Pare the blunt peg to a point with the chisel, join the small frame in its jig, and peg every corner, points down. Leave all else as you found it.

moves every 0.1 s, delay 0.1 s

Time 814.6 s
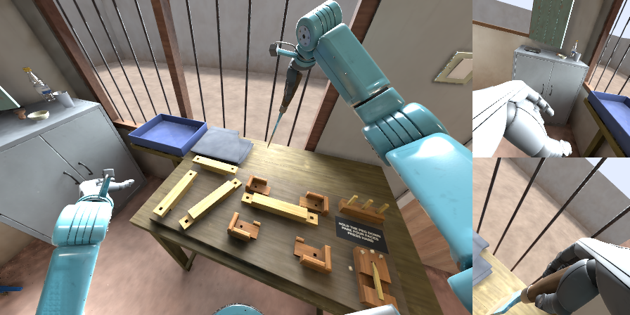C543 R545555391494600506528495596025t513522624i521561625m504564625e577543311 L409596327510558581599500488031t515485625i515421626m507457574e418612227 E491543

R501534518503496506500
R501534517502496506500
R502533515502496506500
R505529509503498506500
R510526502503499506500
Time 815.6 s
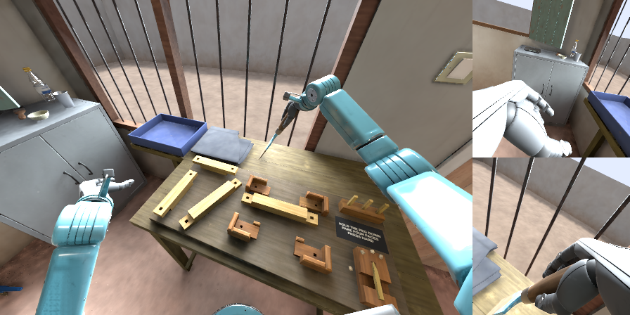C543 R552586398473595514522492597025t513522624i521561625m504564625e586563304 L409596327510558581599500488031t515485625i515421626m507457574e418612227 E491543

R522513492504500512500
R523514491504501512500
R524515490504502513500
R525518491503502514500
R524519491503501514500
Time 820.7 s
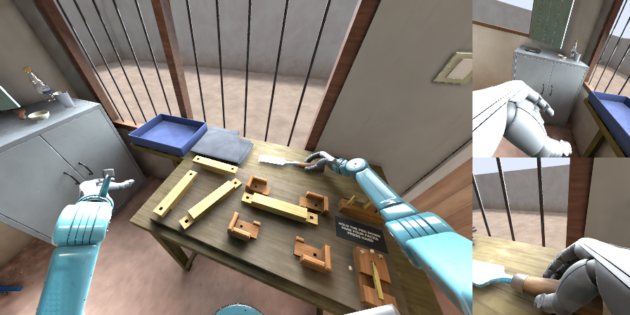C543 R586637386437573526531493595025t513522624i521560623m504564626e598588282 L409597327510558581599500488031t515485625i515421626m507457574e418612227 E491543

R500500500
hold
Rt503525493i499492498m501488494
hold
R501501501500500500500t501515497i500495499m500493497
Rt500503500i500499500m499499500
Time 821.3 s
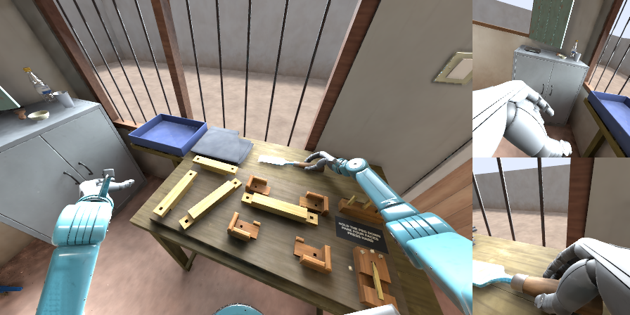C543 R586637386437573526531493595025t513522624i521560624m505564626e598588281 L409597327510558581599500488031t515485625i515421626m507457574e418612227 E491543

Rt500499500i500501500m499501500
R500501500t500499500m500502500
Rt501499500i500502500m500502500
R500500500t501499500i500503500m500503500
Rt501495500i500510501m500510500
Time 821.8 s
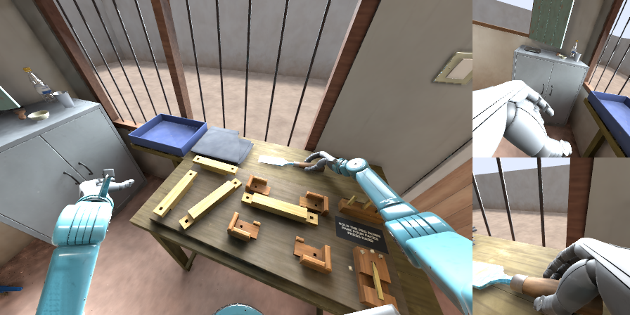C543 R587637386437573526531493595030t513519625i521562624m504566626e598588282 L409597327510558581599500488031t515485625i515421626m507457574e418612227 E491543

Rt502490499i500518501m500514499
Rt501494499i500514501
Rt501498500
Rt500502500i500503500
hold
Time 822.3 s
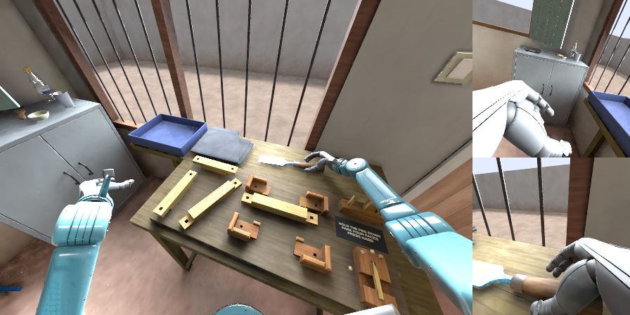C543 R587637386437573526531493595053t515511624i521579625m504580625e598588282 L409596327510558581599500488031t515485625i515421626m507457574e418612227 E491543

hold
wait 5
R500497500t500496500i500504500m500504500
R500492499
R500484497
R500475494
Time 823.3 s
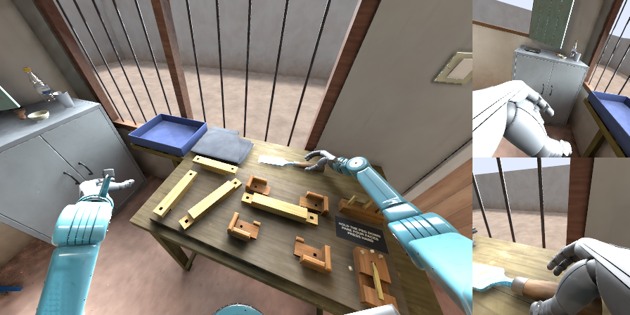C543 R587635386437573526531493595058t515510624i521583625m504584625e599587281 L409597327510558581599500488031t515485625i515421626m507457574e418612227 E491543

R500466489
R498462482
R492465473500500501500
R485472467500500503500
R477482461500500504500
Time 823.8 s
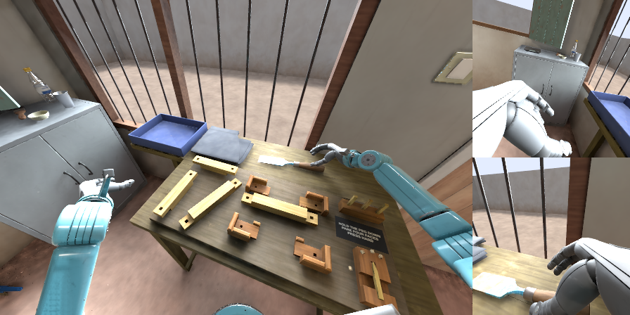C543 R585618376437573527531493595059t515509624i521584625m504584625e612583270 L409596327510558581599500488031t515485625i515421626m507457574e418612227 E491543

R470490457500500505500
R465497455500500506500
R463500455500500507500
R462501454499500507500
R463501454499501506500
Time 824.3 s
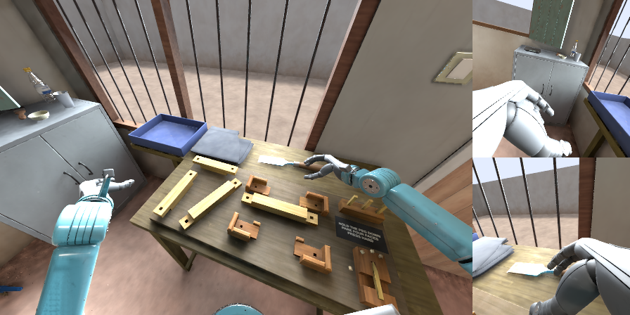C543 R568614354431567527533495594060t515509624i521584625m504584625e620583251 L409597327510558581599500488031t515485625i515421626m507457574e418612227 E491543

R464501454500501506500
R465501455500500506500
R468501459500500505500
R472501465500500505500
R479500474500500504500
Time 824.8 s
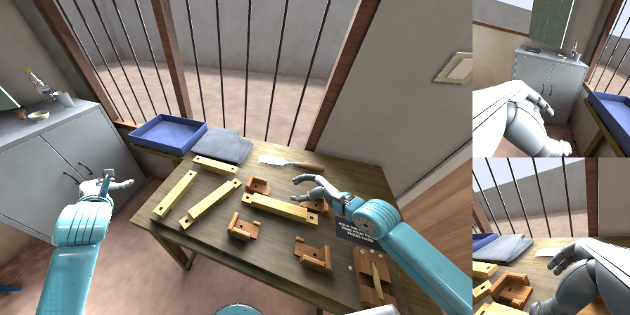C543 R550614331425560529535499594060t515509624i521584625m504584625e611594231 L409596327510558581599500488031t515485625i515421626m507457574e418612227 E491543

R485500482
R492500491
hold
hold
R501501500500500501500
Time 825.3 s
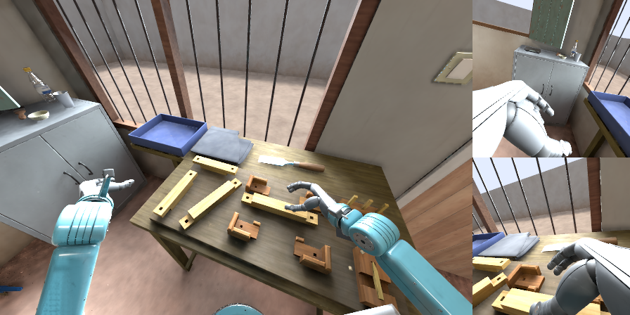C543 R545614324424558529535500594060t515509624i521584625m504584625e606597223 L409596327510558581599500488031t515485625i515421626m507457574e418612227 E491543

hold
R500500500
R498503501
R495510502
R492520503
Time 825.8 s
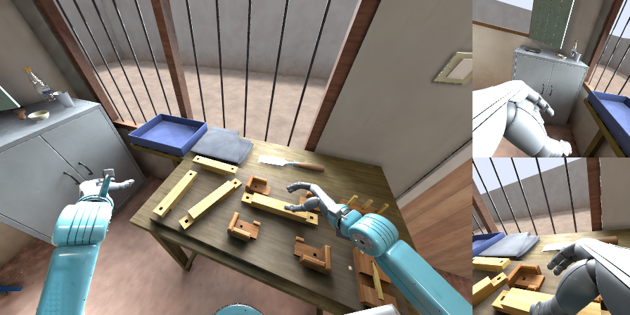C543 R544615325423557529535500594060t515509624i521584625m504584625e606597223 L409596327510558581599500488031t515485625i515421626m507457574e418612227 E491543

R489530504
R489533504
R492530503
R495524501
R498516501
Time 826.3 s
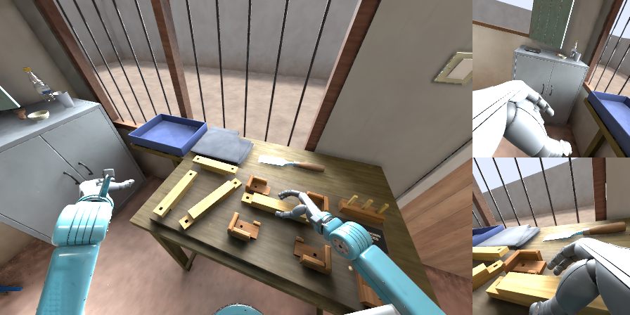C543 R540630326423557529535500594060t515509624i521584625m504584625e599602224 L409597327510558581599500488031t515485625i515421626m507457574e418612227 E491543

R499509501
hold
hold
hold
Rt501506500i500494500m500495500
hold
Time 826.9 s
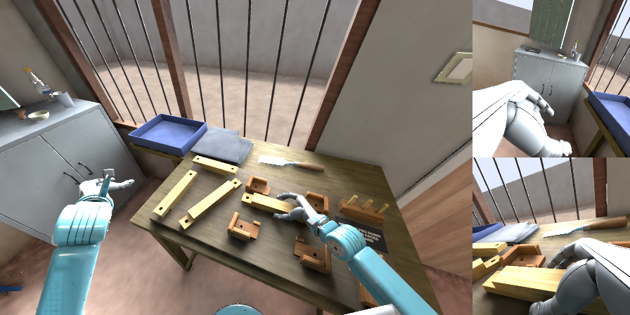C543 R539633327423557529535500594059t515509624i521584625m504584625e598603224 L409596327510558581599500488031t515485625i515421626m507457574e418612227 E491543

Rt500506500i500494500m500495500
Rt500504500i500496500m500495500
Rt500504500i500496500m500495500
Rt500504500i500496500m500495500
Rt500504500i500496500m500495500
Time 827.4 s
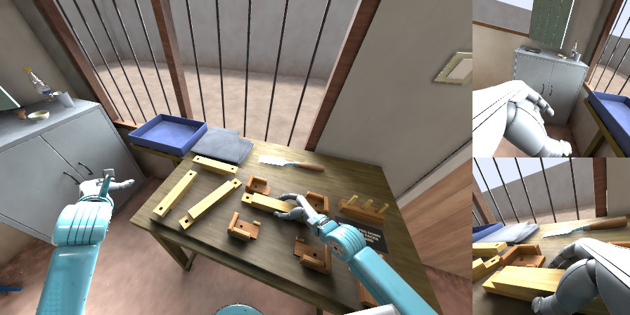C543 R539633327423557529535500594043t515517624i521575625m504576625e598603224 L409597327510558581599500488031t515485625i515421626m507457574e418612227 E491543

Rt500504500i500496500m500495500
Rt500504500i500496500m500495500
Rt500501500i500501500m501500500
Rt501514498i500493499m500497499
Rt502528492i499484496m500492497
Rt503536487i499477493m500488496
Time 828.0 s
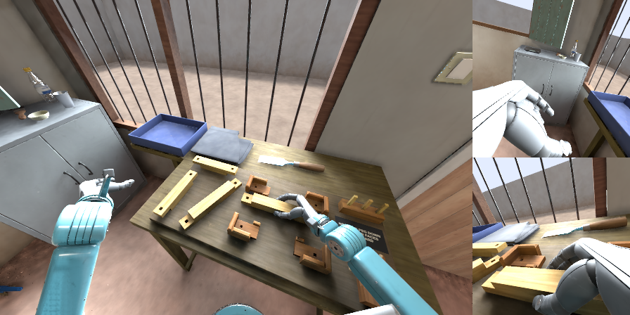C543 R539633327423557529535500594037t515520624i521572625m504572625e598603224 L409596327510558581599500488031t515485625i515421626m507457574e418612227 E491543

Rm500488496
Rt503536486i500476492m501485495
Rt503535487
hold
hold
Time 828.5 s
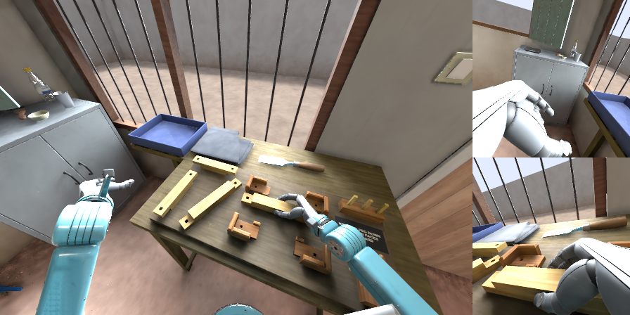C543 R539633327423557529535500594033t515523624i522571625m505572625e598603224 L409596327510558581599500488031t515485625i515421626m507457574e418612227 E491543

hold
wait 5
R500498499
R500493499t504535486
R500483500
R500474501
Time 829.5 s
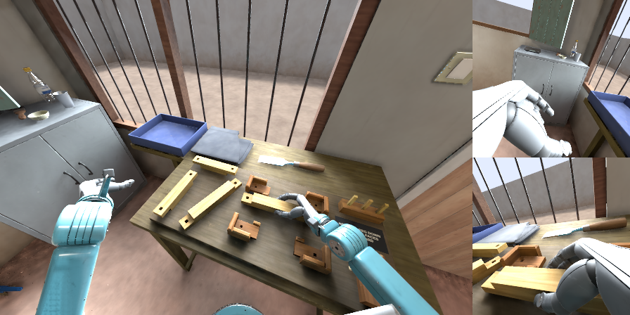C543 R539631326423558529535500594033t515523624i522571625m505572625e598603223 L409596327510558581599500488031t515485625i515421626m507457574e418612227 E491543

R502469505
R507468511500501500500
R511475518
R515485524500501499500t505536487
R516496526499501498500
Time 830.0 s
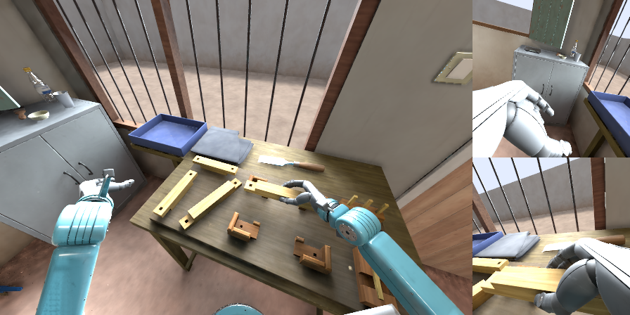C543 R543618332424558529536500593033t515523624i522571625m505572625e601602229 L409596327510558581599500488031t515485625i515421626m507457574e418612227 E491543

R515505523499502497500
R511509515499501497500
R506509506
R502506501499500498500
R500503500
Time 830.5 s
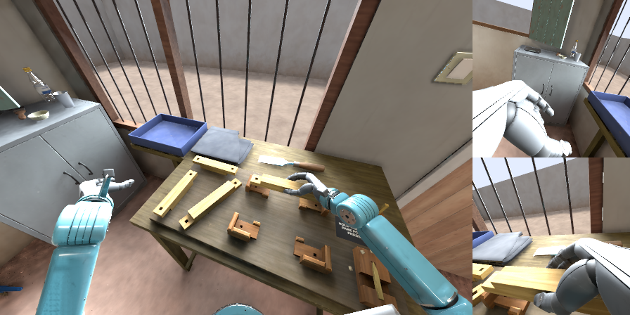C543 R548620340427561529537500593033t516523624i522571625m505572625e604601237 L409596327510558581599500488031t515485625i515421626m507457574e418612227 E491543

hold
hold
hold
R501498498500501499500
R502499497
R502505497499501499500t506536486e502499498
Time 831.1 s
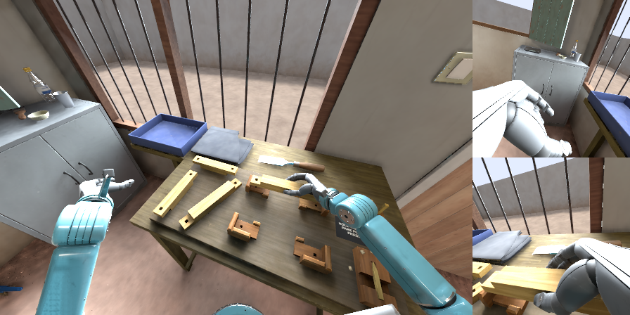C543 R548621340428563529538500593033t516523624i522571625m505572625e604601237 L409596327510558581599500488031t515485625i515421626m507457574e418612227 E491543

R500511499
R498510501500500500500
R497505501
R498505501501500503500
R500506500502500505500
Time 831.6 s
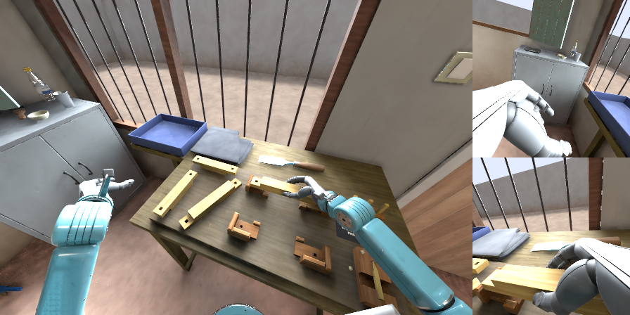C543 R548624340428563530538500592033t517522624i522571625m505571625e603601236 L409596327510558581599500488031t515485625i515421626m507457574e418612227 E491543

R501507501
R501506503
R501507502
R501509500
R500510499
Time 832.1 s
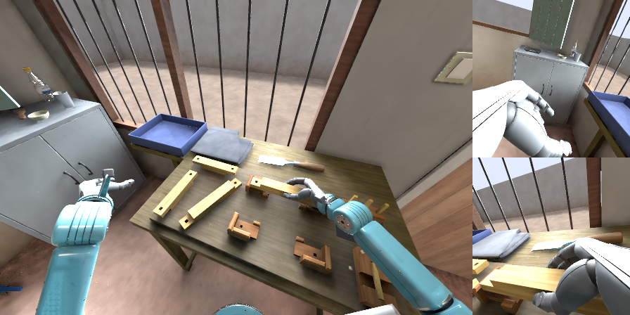C543 R549627340426559530538500593033t517523624i522571625m505571625e604601236 L409596327510558581599500488031t515485625i515421626m507457574e418612227 E491543

R500508499
R500506499
Rt503536486i498476492
hold
hold
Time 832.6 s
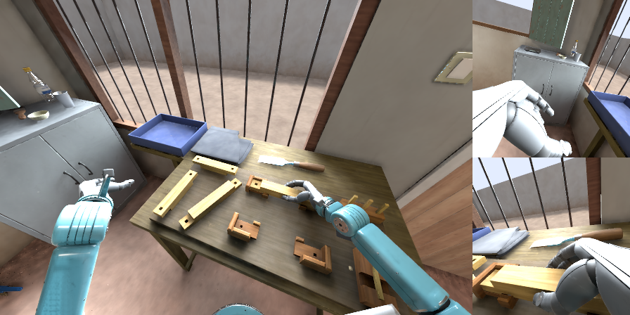C543 R549630340426559531538500593033t517523624i522571625m505572625e603601235 L409596327510558581599500488031t515485625i515421626m507457574e418612227 E491543

R500500500500500500500
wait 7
R500500500500500500500t503526492i498483495m499490497
Rt501508498i499495499m500497499
Rt500499500i500501500m500501500
Rt500499500i501501500m501501500
Rt500499500i501502500m500502500
Rt500499500i500502500m500502500
Rt500493500i500506500m500506500
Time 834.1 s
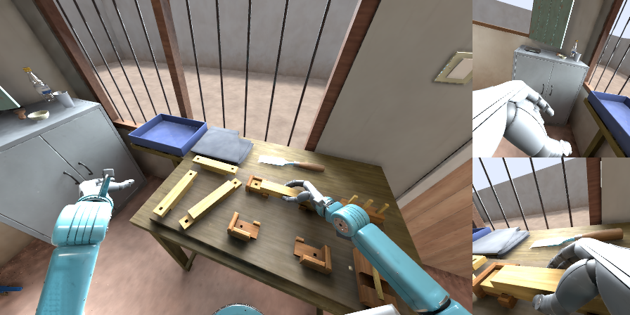C543 R549630340426559531538500593039t516520624i522574625m505574625e603601235 L409596327510558581599500488031t515485625i515421626m507457574e418612227 E491543

Rt500489500i499510500m500509500
Rt499492500i499507500m499507500
Rm499503500
Rt499500500
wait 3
Lt500501500
Lt500504500i501495500m499500505
Lt500512501i502486501m498494524
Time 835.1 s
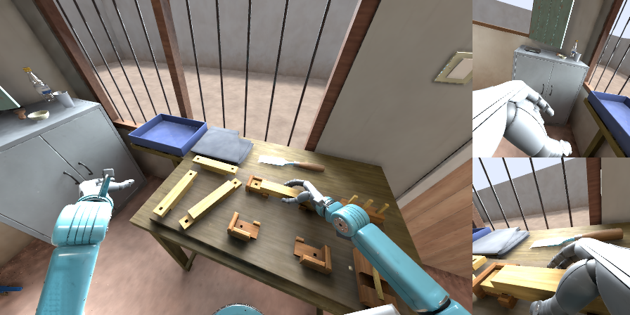C543 R549630340426559531538500593056t515511624i521582625m504582626e603601235 L409596327510558581599500488031t515485625i515421626m507457574e418612227 E491543

Lt500520500i505480500m498470544
Lt500522498i503483499m500446543
Li501492499m502446527
Lt500508498i501495499m499468507
Lm499483500
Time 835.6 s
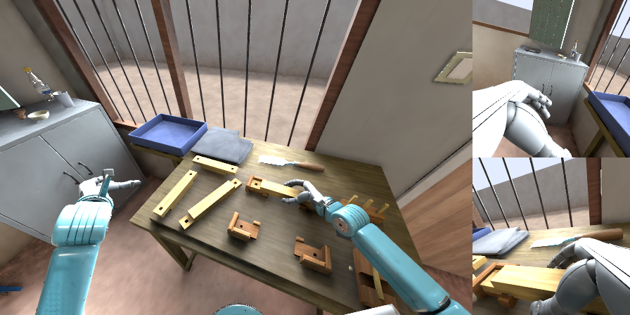C543 R549630340426559531538500593056t515511624i521582625m504582626e603601235 L409596327510558581599500488090t515509624i520397625m505411625e418612227 E491543

hold
R500499500 L501500500t500498501i500504501m499503500
R500494499 L506502500500502500500t500492502i500510501m499511500
R501487499499501501500 L512503501500504500500t500489502i500514501m500511500
R503477499 L522506501500507500500t500487501i500511500m500511500
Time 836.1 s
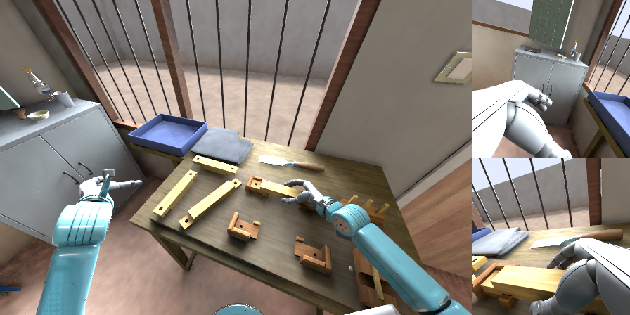C543 R549629340426559531538500593056t515511624i521582625m504582626e603601235 L410597327510558581599500487094t515510624i521400626m504401626e418612227 E491543

R504468499500502500500 L532509501500510500500i500510500m500511500
R504463500500504500500 L541511502500513500500i500504500m500505500e504502492
R504464501500507500500 L546513503500515500500t500496499i500504500m500504500e503501493
R504471504501512500500 L548514503500516500500t500502500i501500500m500501500e505501494
R505478506501516500500 L549513503500516499500t501494500i500507499m500505499e506502496
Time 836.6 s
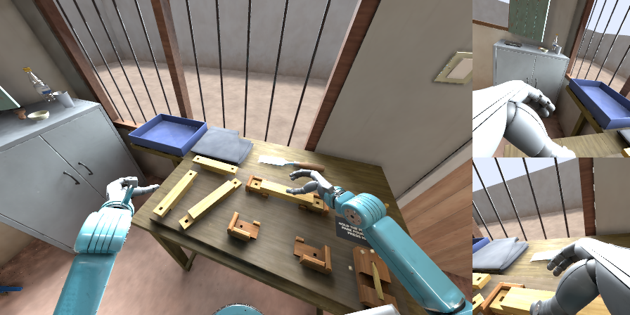C543 R551613340427559535544501590056t515511624i521582625m504582626e603601235 L428601328525558578595500469067t515496625i521414626m504414626e421613224 E491543

R505483507501518500500 L549513503500516499500t500501500i500501500m500501500e505502499
R505486507500519500500 L549514503500516500500t500499499e505501501
R504487507500519501500 L549514503500516500500t500499499i500498500m500499500e505501503
R504487508501519500500 L548513503500515500500e505501505
R504487508501519500500 L543512503500514499500t500496500i500503500m500501500
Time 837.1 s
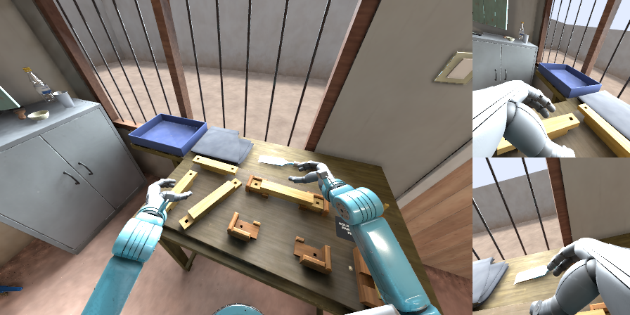C543 R554604344442558556570500572056t515511624i521582625m504582626e586611238 L454609329546558567582500443063t515494624i521416626m504416626e424614223 E491543

R503488508500519500500e471507518 L537510503500512499500t500498500i501500500m500499500
R503489507500518500500e485502520 L527507502500509500500i500499500m500499500
R503490506500515500500e494500520 L517504501500506500500
R502493505500511500500e498499516 L508502500
R501496503500507500500e500499511
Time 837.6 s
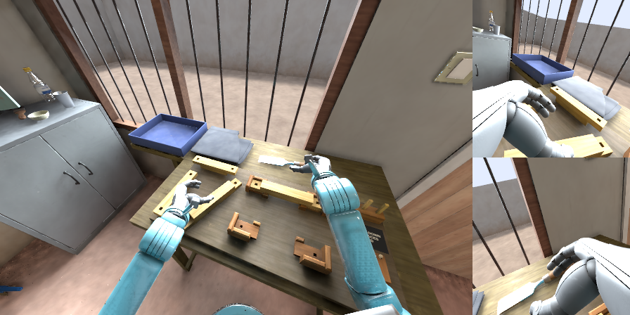C543 R557598348462558573589500546056t515511624i521582625m504582626e574614247 L472613330558558558570500429061t515491624i521416625m504415625e427614227 E491543

R501498502 L500500500
Lm500501500
hold
hold
L502507502
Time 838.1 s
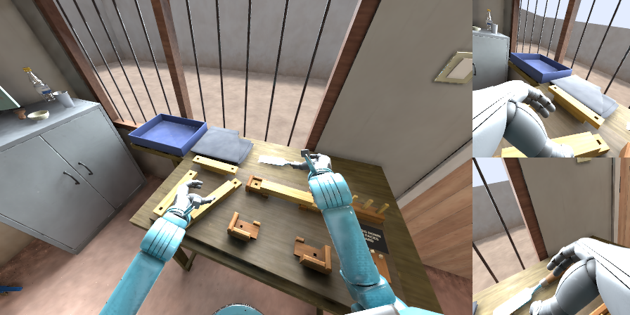C543 R557597350467558575592500540056t515511624i521582625m504582626e574613250 L473613330559558557570500429060t515491624i521416625m504416625e427614227 E491543

L505516505
L508526507e497499503
L508532508e495499504
L506532507e499500502
L505528504e500500501
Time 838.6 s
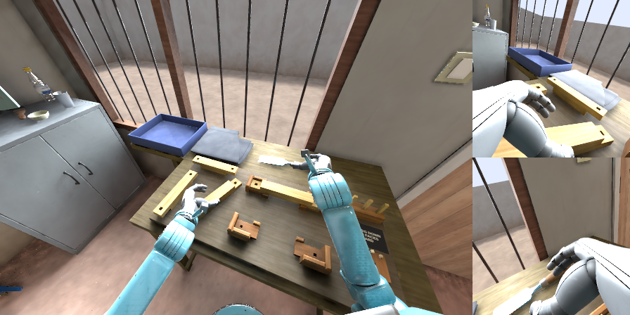C543 R557597350467558575591500540056t515511624i521582625m504582626e574613250 L475623333558558557570500429060t515491624i521416625m504416625e427614227 E491543

L503520502e496499502
L501513501e495498503
Le497499502
hold
L500500500
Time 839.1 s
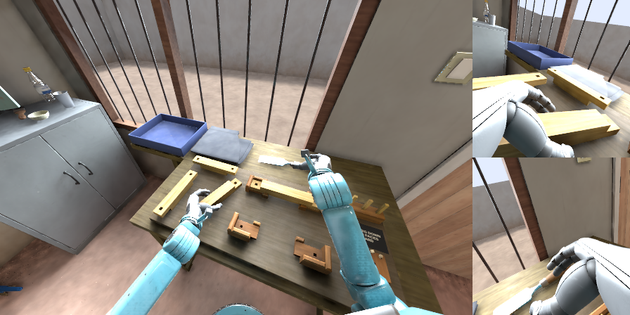C543 R557597350467558575591500540056t515511624i521582625m504582626e574613250 L477632334559557557570500429060t515491624i521416625m504416625e426614228 E491543

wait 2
Lt500495500i500505500m500505500
hold
Lt500495500i500505500m500505500
Lt500496500i500505500m500505500
Lt500496500i500505500m500505500
Lt500496500i500505500m500505500
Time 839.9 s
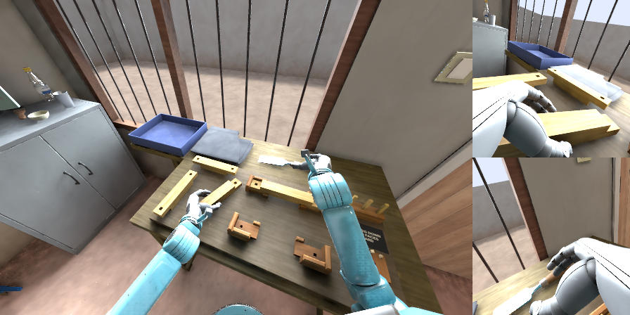C543 R557597350467558575591500540056t515511624i521582625m504582626e574613250 L477632334559558557570500429049t515486624i521421625m504422625e426614228 E491543

Lt500496500i500505500m500505500
Lt500496500i500505500m500505500
Lt500496500i500505500m500505500
Lt500501500i500505500m499500500
Lt500493499i500504499m500502499
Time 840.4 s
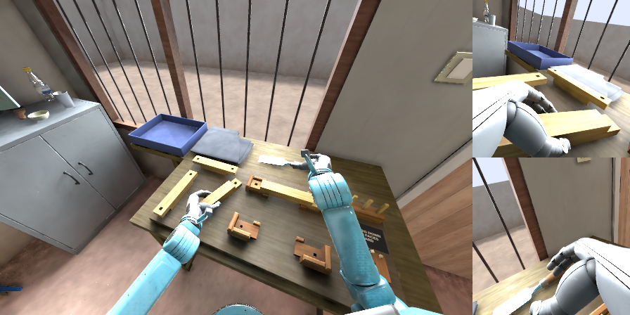C543 R557597350467558575591500540056t515511624i521582625m504582626e574613250 L477632334559558557570500429037t516481624i521429625m504429626e426614228 E491543

Lt501478495i500512497m500507498
Lt503465489i499520493m501511496
Lt503463487i499522492m500512495
Lt504463487i499524492m500514495
hold
hold
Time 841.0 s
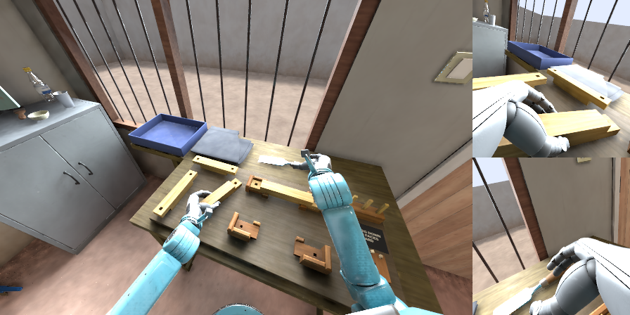C543 R557597350467558575591500540056t515511624i521582625m504582626e574613250 L477632334559558557570500429033t515479624i521431625m504430625e426614228 E491543

Lm501513496
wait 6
L500497500
L500492500
L500484500
L500475500
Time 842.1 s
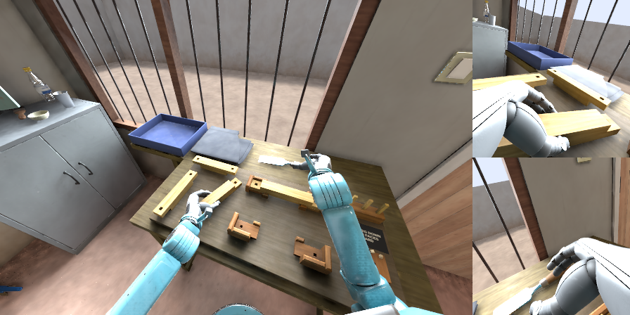C543 R557597350467558575591500540056t515511624i521582625m504582626e574613250 L477631334558558557570500429033t515479624i521431625m504430625e426614229 E491543

L502468499500501500500e495498509
L505466497500503500500e493497512
L510471493501507500500
L516479489501511500500
L522488486500514500500
